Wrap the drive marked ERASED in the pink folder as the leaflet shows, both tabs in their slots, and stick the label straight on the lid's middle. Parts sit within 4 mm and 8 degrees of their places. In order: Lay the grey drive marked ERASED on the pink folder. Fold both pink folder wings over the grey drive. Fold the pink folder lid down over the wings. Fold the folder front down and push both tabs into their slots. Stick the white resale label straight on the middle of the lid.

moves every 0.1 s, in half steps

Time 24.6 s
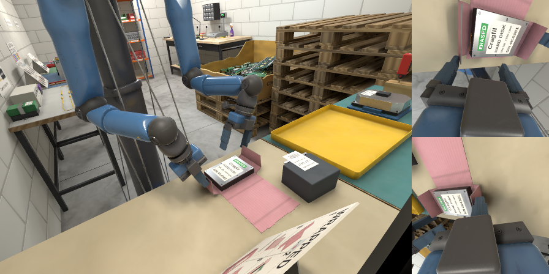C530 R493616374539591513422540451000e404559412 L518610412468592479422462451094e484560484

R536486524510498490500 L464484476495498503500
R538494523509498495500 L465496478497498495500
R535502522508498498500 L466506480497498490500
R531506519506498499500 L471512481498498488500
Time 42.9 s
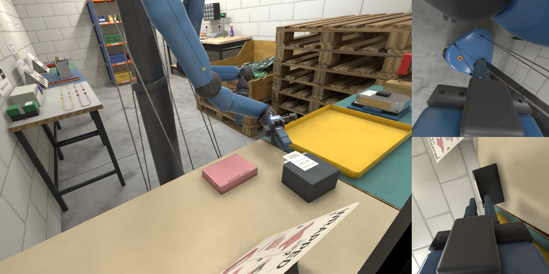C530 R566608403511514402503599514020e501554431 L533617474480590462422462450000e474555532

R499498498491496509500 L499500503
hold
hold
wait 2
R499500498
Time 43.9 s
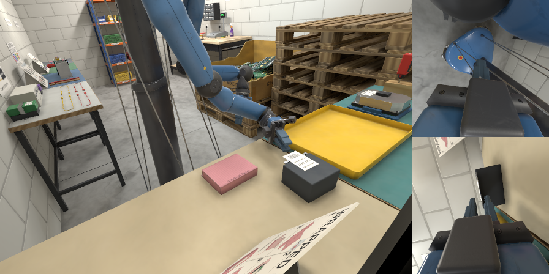C530 R566608402512511401499599510020e501553431 L533617474480591463422462450000e474555532

hold
R501500490
R501502477
R503504464
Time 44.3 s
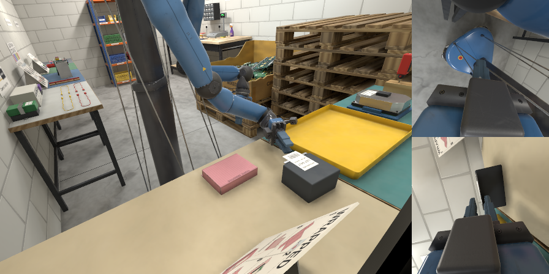C530 R566608399512511401499599510020e501554430 L533617474480591462422462450000e474555532

R505504459
R504504461
R502502471
R501500486
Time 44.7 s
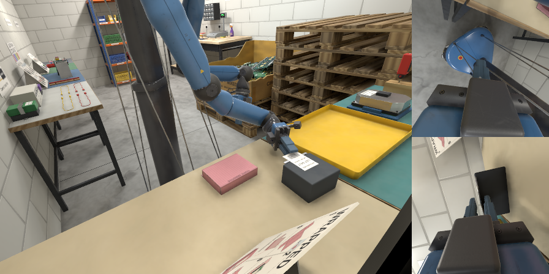C530 R567609391512511401499599511020e499555427 L533617474480591463422462450000e474555532

hold
hold
R498500501500500500480
R500500500
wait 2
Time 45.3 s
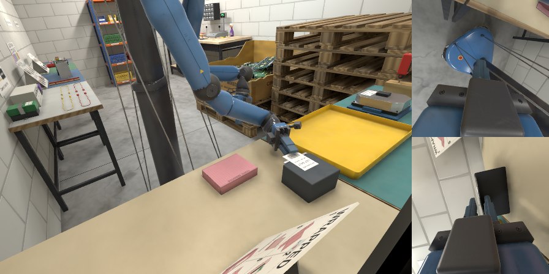C530 R567609391512511401499599511020e499555426 L533617474480591463422462450000e474555532

hold
hold
hold
hold
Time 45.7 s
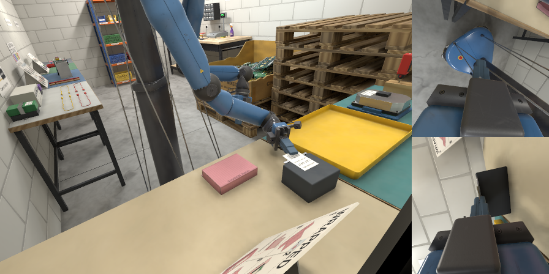C530 R567608391512509401498600509000e500555427 L533617474480591462422462450000e474555532

hold
hold
hold
hold
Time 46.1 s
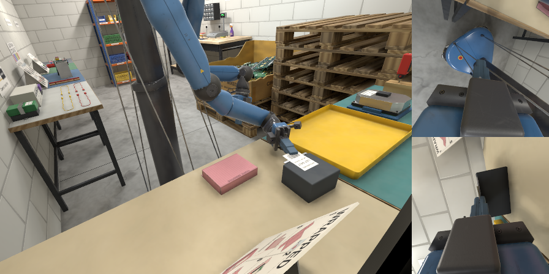C530 R567608391512509401498600509000e500555427 L533617474480591462422462450000e474555532

R498504501
R497500504
R497494506
R495484512
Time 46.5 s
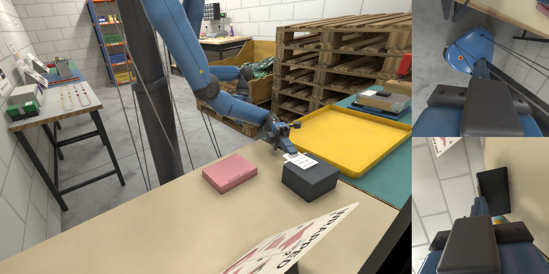C530 R567608392512510401498599510000e498555426 L533618474480591463422462450000e474555532

R493476516
R487470518
R488468520
R493480513
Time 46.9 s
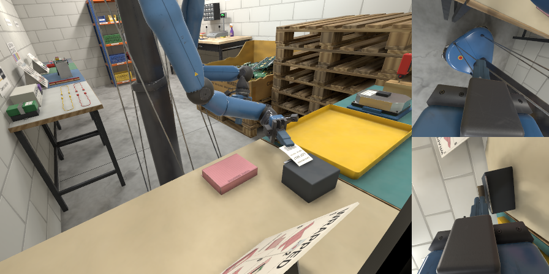C530 R564601395512511401499599511000e493557425 L533617474480591462422462450000e474555532

hold
hold
hold
hold
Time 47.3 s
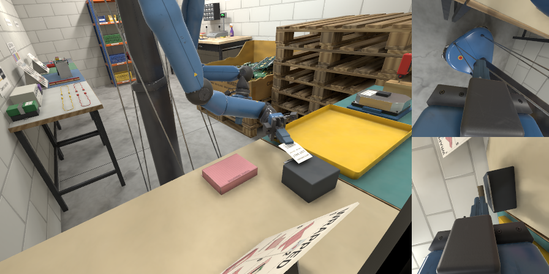C530 R564601396512511401499599511000e492557425 L533617474480591463422462450000e474555532

B499499500
B497494500
L499500498 B493488500
B489481500
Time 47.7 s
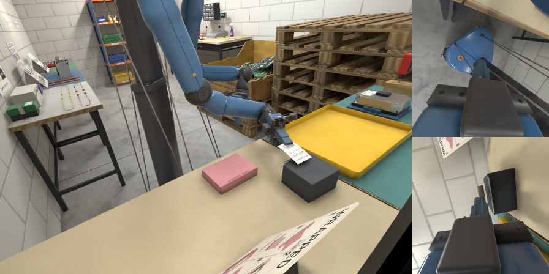C530 R563601395512510401498599510000e490557423 L531618472480590462422462450000e471555530

B485475500
B482470501
B479466501
B477463501
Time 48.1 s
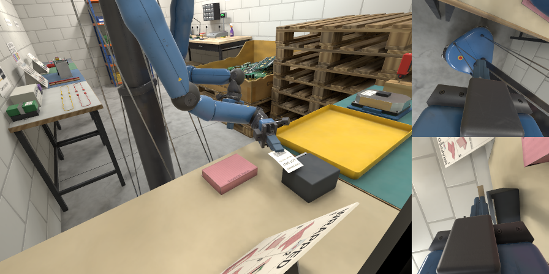C530 R551601384512511401499599511000e479557414 L519618462480591462422462450000e460555520

B476460500
B475458500
B474457501
B474457501
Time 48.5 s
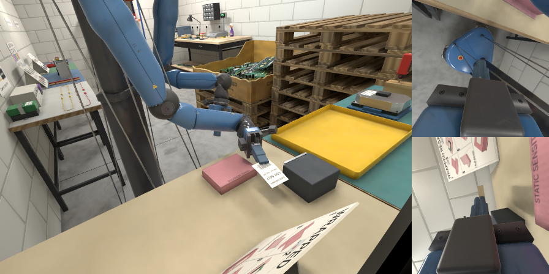C530 R535601370512511401499599510000e463557400 L503618448480591462422462450000e444555506

B475458501
B476460501
B477462501
B479465500
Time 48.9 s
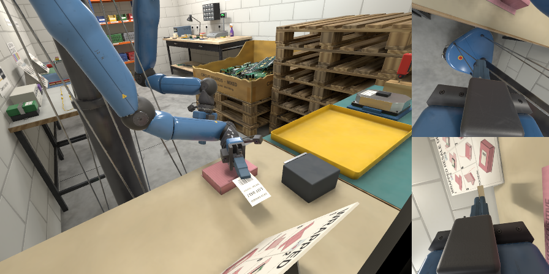C530 R519601357513511401499599511000e447557386 L487617434480591462423462449000e428555492

B482470500
B485475500
B488481500
B491486500
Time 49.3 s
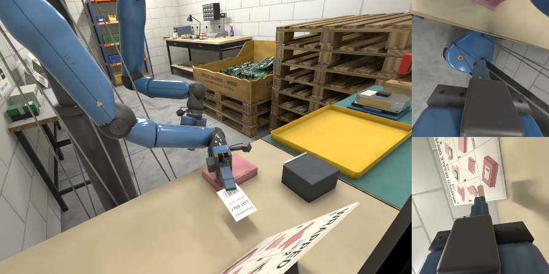C530 R509601347513511401499599511000e437557377 L477617425480591463422462449000e418555483

B495493500
hold
hold
hold
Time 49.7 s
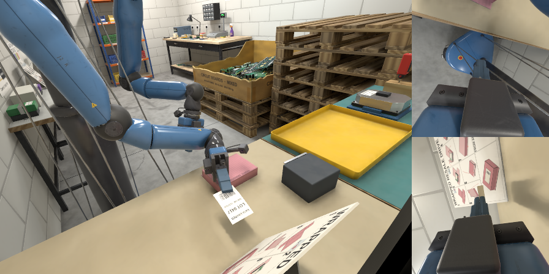C530 R508601346513511401499599511000e436557375 L475617424480591462423462449000e416555482

hold
hold
hold
R501500502502492495500 L506498494
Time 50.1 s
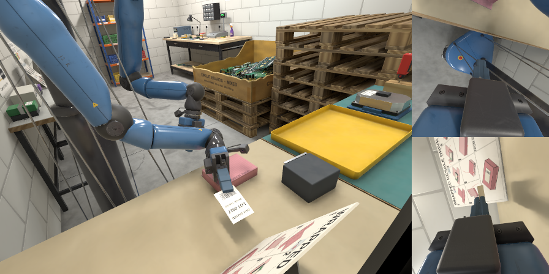C530 R508601346513511401499599511000e436557375 L476617424480591462423462449000e416555482

R504502507501480490500 L519496489
R508502514503460485500 L538490481
R512502521506442478500 L551484472
R512502530506426478500 L562478463500502500500
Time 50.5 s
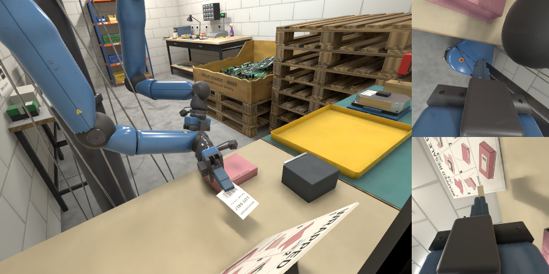C530 R509601349541510409507599514000e421560370 L483616420480590462423462449000e424558478

R511502540506416483500 L571474459
R507502551506410490500 L575474458
R505502559503410496500 L575474458
R498504572498418501500 L574474459500502500500
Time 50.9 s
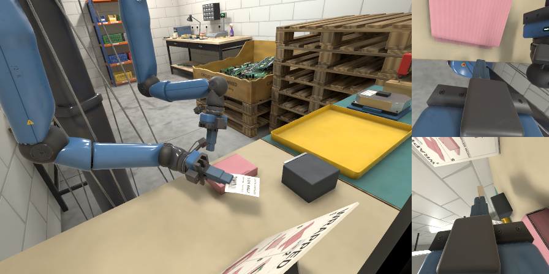C530 R511601360588508453503597522000e396559357 L499610411480590463422462450000e440561470

R490506581493424504500 L574476461
R485508588480434497500 L574478461
R481512593468444492500 L575482458501500497500
R483522589470452499500 L570492461
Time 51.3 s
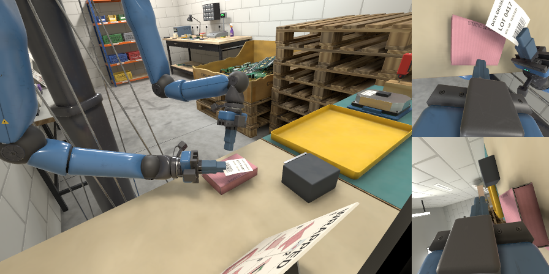C530 R508603378600504499496600507000e387557356 L516605401480591463421462451000e457560461

R485532572477458508500 L560502467
R488534545485472510500 L539510479
R494530522491486509500 L519514489
R497516511 L507510496
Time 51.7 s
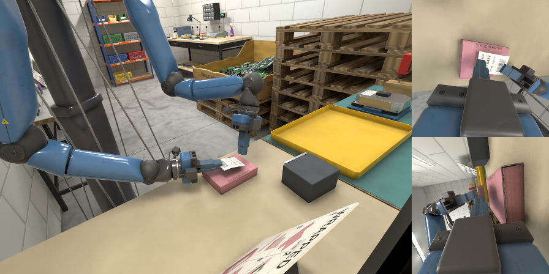C530 R506610389597512519489599494000e387557356 L525607396480591463421463451000e466557456

hold
L501498502500502500500
hold
R502500499 L500500500
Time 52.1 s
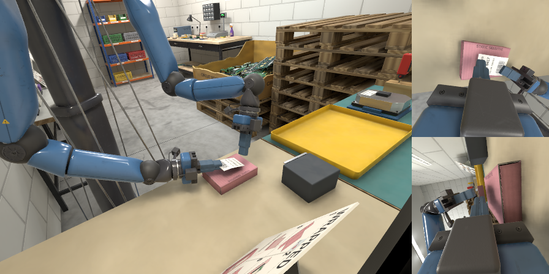C530 R506611389597512520489599493000e387557356 L525607396480591463421463452000e467557456

R502500499498500501500
hold
hold
hold
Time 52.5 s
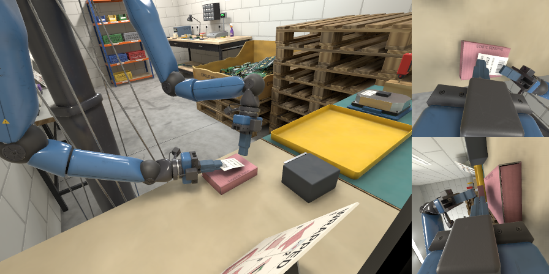C530 R506611389597513520488599492000e387557356 L525608396480591463421463451000e467557456

hold
R501500502
hold
R501498502
hold
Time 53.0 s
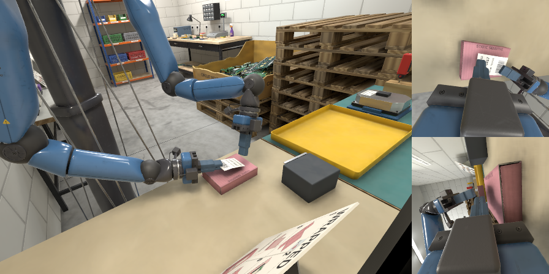C530 R506611390597513520488599492000e388557356 L525608396480591463421463451000e467557456

hold
hold
R498506501 L494506497
R499512503 L487514493
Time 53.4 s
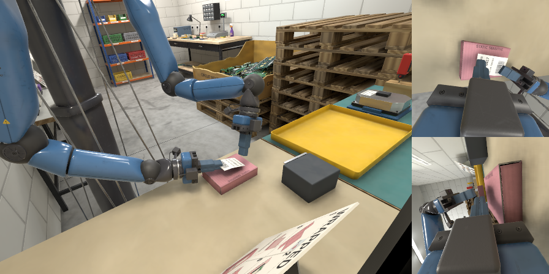C530 R506611390597513520488599492000e388557356 L525608396480591463421463451000e466557456

R499514503 L484522491
R499514503502498499500 L484526491
R497512504 L484528493500498500500
R499506503 L490526494
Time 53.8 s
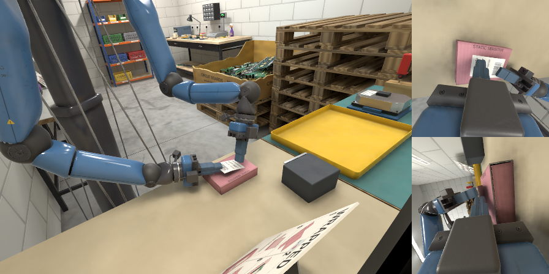C530 R506614390597512521489599493000e390558357 L521614394480591463421463451000e464558456

L493524495
R500500500500500500514 L494518497
L497510499
hold
